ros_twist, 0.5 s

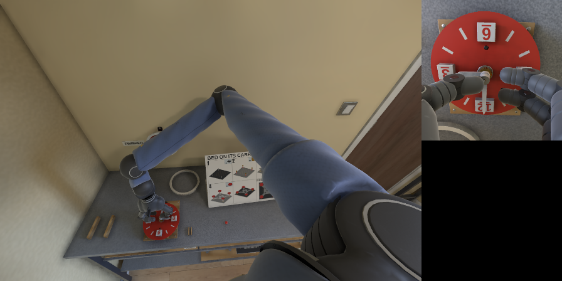R 562 9 64, 0 0 -100, 45 90 0, 19, tips 0 -22 159, 15 20 160, -15 20 160. Base. Camera 132 -46 837, 67 -38 -63, -49 -87 0

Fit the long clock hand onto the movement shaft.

twist: {linear: {x: 0.000, y: 0.000, z: -0.028}, angular: {x: 0.00, y: 0.00, z: 0.00}}
gripper: {position: 0.019}
thumb: {thumb_x: 0.000, thumb_y: 0.000, thumb_z: 0.000}
index: {index_x: 0.000, index_y: 0.000, index_z: 0.000}
middle: {middle_x: 0.000, middle_y: 0.000, middle_z: 0.000}
cmd_vel: {linear: {x: 0.000, y: 0.000}, angular: {z: 0.000}}
